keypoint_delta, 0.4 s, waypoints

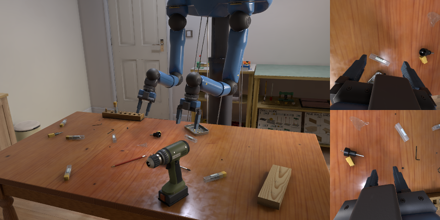R -145 514 1466, -30 88 -38, -95 -24 20, 42. L 93 521 1295, -16 98 -12, -81 -6 58, 94. Base. Camera 1367, -1 32 95, 100 3 0

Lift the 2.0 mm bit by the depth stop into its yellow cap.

R515504434566511545571522474 L500500500 B500500500
